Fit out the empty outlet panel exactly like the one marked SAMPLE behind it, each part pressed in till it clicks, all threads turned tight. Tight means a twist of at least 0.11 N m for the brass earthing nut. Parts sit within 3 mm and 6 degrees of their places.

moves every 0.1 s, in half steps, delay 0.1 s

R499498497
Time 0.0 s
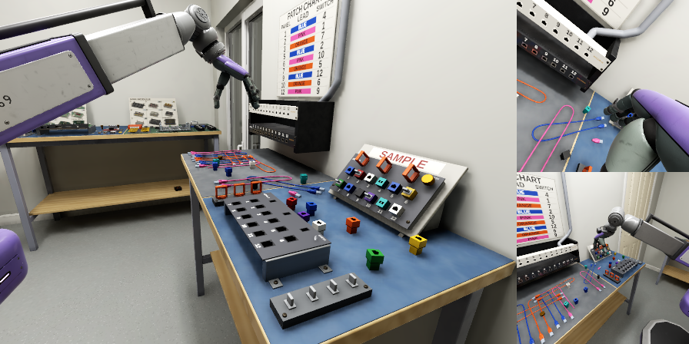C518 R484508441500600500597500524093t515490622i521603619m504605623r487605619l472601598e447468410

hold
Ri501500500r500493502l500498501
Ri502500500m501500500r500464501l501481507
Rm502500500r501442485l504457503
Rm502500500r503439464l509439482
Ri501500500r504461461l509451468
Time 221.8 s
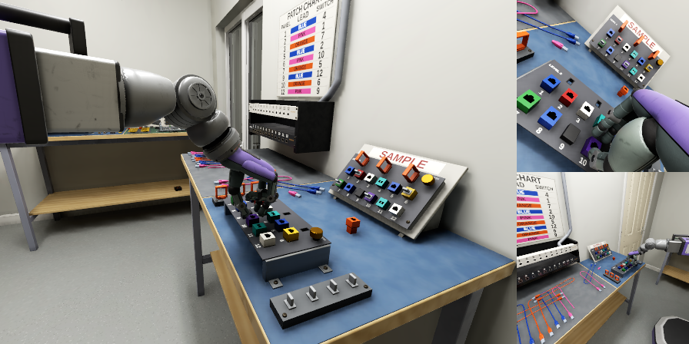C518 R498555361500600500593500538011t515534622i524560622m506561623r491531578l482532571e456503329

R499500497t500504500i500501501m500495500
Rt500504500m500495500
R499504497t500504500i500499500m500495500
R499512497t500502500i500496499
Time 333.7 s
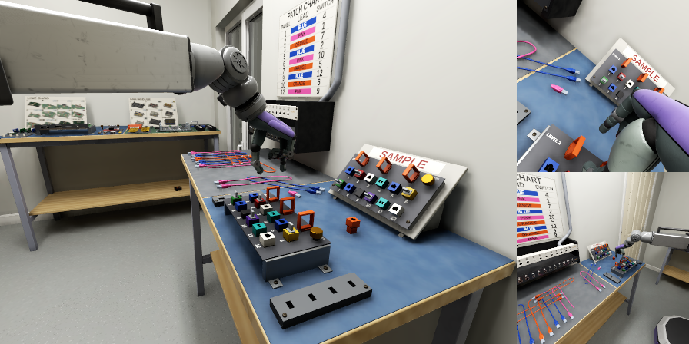C518 R508538383500600500592500538027t515515621i515576623m506536587r491531578l481532570e468489350

R463452376
R461466373
R464474377
R470478396
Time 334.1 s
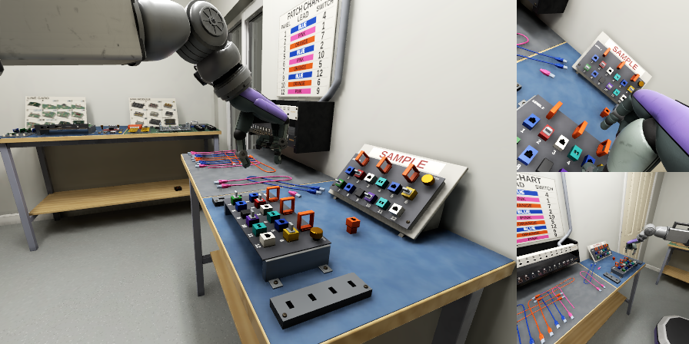C518 R501530360500600500592500538028t515515622i515579623m506536587r491531578l481532570e459483327

R479484423
R486490454
R493494480
hold
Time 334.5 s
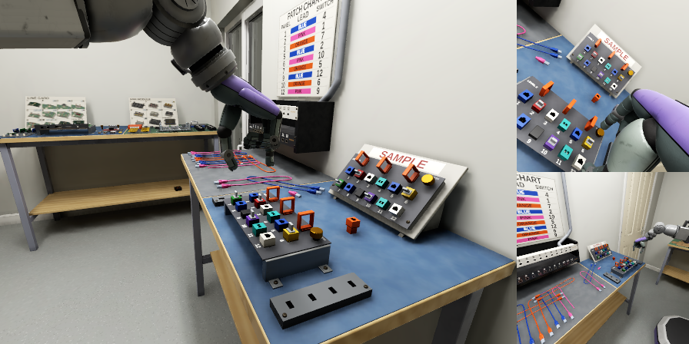C518 R498528349500600500592500538028t515515622i515579623m506536587r491531578l481532570e455481318

hold
hold
hold
hold
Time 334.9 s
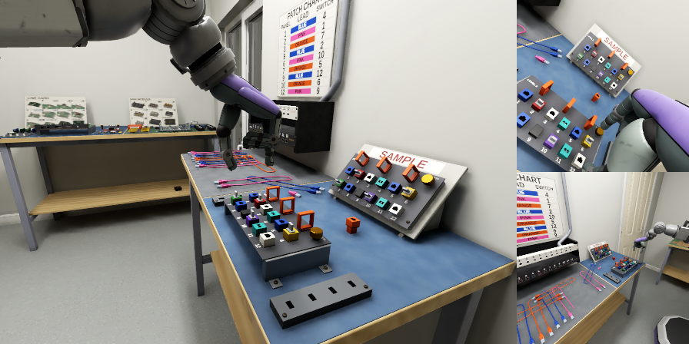C518 R498528349500600500592500538028t515515622i515579623m506536587r491531578l481532570e455481318

hold
hold
hold
hold
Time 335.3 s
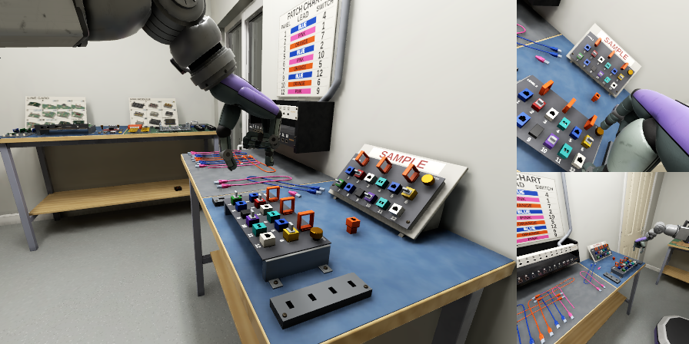C518 R498528349500600500592500538028t515515622i515579623m506536587r491531578l481532570e456481318

done
